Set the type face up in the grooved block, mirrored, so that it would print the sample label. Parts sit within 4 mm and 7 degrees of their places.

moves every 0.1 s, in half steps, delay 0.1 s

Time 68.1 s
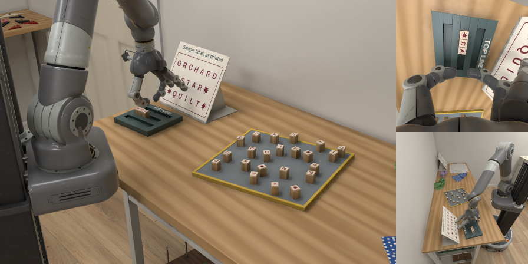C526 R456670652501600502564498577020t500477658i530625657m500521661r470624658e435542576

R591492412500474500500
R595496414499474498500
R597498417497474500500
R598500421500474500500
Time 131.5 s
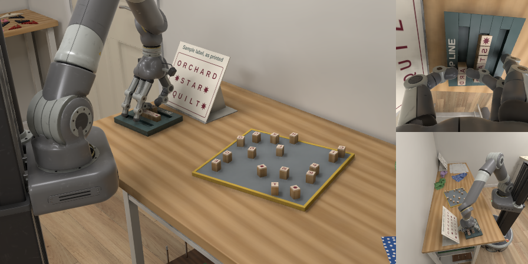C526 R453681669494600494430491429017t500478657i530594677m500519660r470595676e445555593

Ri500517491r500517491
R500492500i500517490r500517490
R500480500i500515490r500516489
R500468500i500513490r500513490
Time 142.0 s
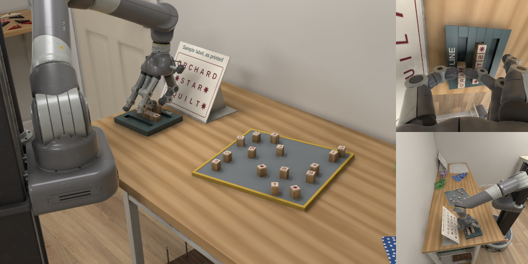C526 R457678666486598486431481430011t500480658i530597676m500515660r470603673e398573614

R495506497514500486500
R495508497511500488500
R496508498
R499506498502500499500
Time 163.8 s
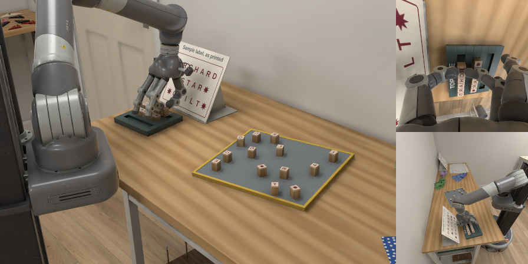C526 R463678659485598484431478431011t500481658i530594676m500516660r470595676e403571614

R499504498509500493500
R495506497514500486500
R495508497511500488500
R498508497
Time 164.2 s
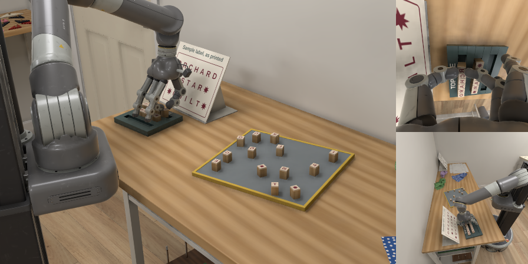C526 R463679659492599492430488429011t500481658i530594676m500516660r470595676e397569611

R499506498502500499500t500505498m500491495
R499502498
hold
hold
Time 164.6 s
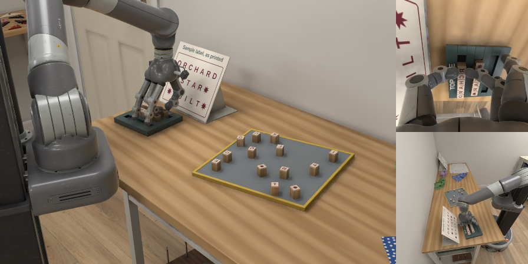C526 R462680659493600493430490429011t500481658i530594676m500516661r470595676e396568610

Rt500502499m500495498
Rt500500499m500500501
Rt500498500m500502500
Rt500497500m500503500
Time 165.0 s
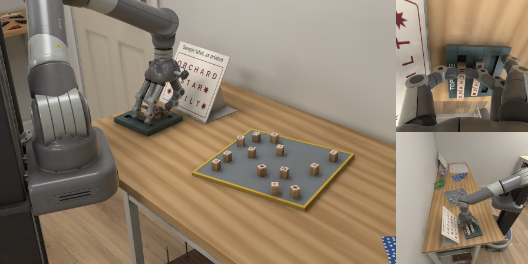C526 R462680659493600493430490429011t500481657i530594676m500516661r470595676e396568610

Rt500496500m500504500
hold
Ri500509496m500503499r500509496
Ri500519490m500501499r500517491
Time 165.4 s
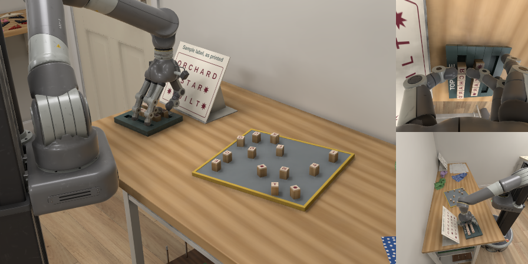C526 R462681659493599493430490429018t500478657i530594676m500519661r470595676e396568610

R500492500i500520488r500517490
R500480500t500500501i500516489r500516489
R500468500i500512490r500514490
R502462499i500509493r500511492
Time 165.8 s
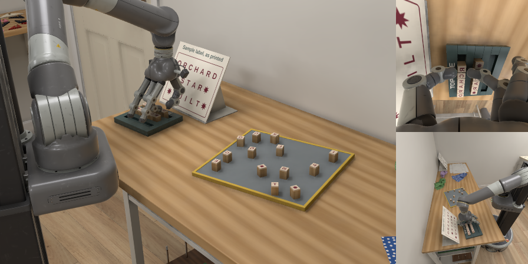C526 R462679659493600493430490429020t500477657i530615665m500521660r470613666e396568609

R508464494500504500500r500506495
R517472483500508500500i500503498
R537482466500520500500
R562486443500534500500r500501499
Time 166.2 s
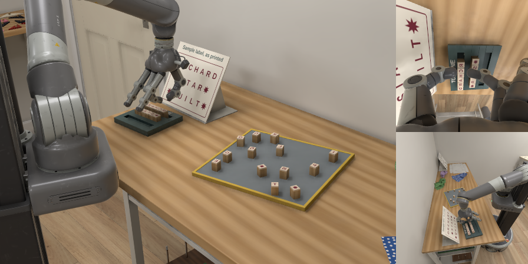C526 R465671656493600494427490433020t500477658i530625657m500521660r470624658e398563606

R582490427502542499500
R593496418500548497500
R595500414500550497500
R597500413500550497500
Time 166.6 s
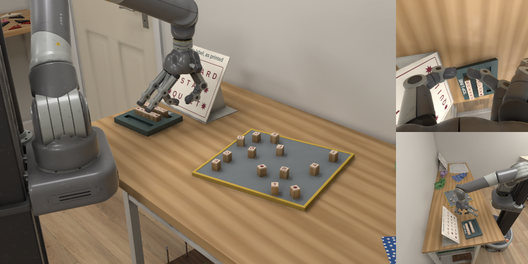C526 R481669642492600497410492457020t500477658i530625657m500521660r470625657e403562606

R595498411500550497500
R594500412500550497500
R593500415499550496500
R590500420499548496500e557538529
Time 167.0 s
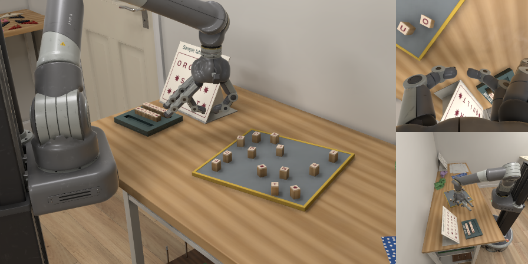C526 R502669622493600500400493495020t500477658i530625657m500521660r470625657e416564609

R574502433499538496500e551544531
R555510451499528498500
R535514467499518498500
R517516483500510497500
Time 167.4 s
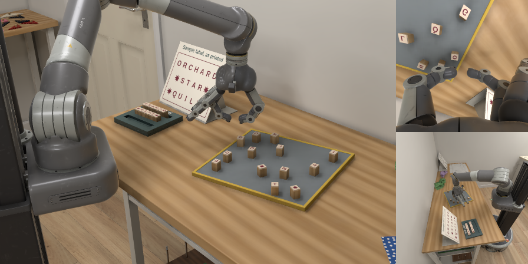C526 R520670607495600501404494527020t500477658i530625657m500521660r470625657e430573615

R506514495
hold
hold
hold
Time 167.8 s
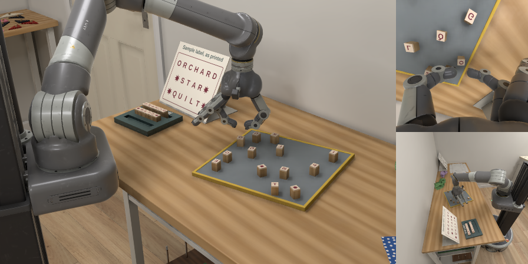C526 R521673605496600502404495529020t500477658i530625657m500521660r470625657e430574615

R498518497
R498538494500502500500
R499536496
R499524498
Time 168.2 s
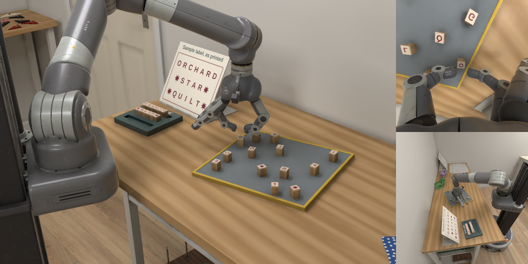C526 R521678605496600502405495530020t500477658i530625657m500521660r470625657e431577617

R499514498
R500508497t500504500m500496500
Rt500505500m500495500
R500500500t500505500m500495500
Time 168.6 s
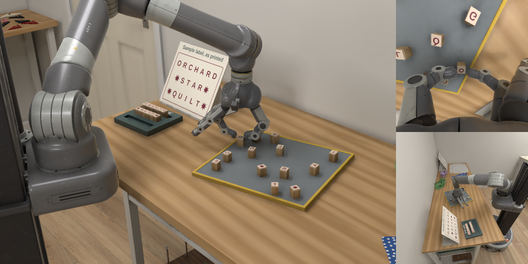C526 R521681604496600502405496530016t500479658i530625657m500519660r470625657e432578618

Rt500504500m500495500
Rt500499499m500499499
Rt500501498i500499501m500496498r500497502
Rt500503497i500495505m500493496r500493506
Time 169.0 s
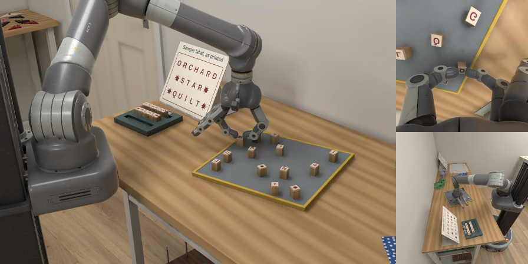C526 R521681604496600502405496530012t500480658i530624657m500516660r470624658e432578618

Rt500504497i500491508r500493506
R500498500t500505498i500492507m500492497r500492506
R500490500i500492506r500492506
R500478500i500492506r500492506
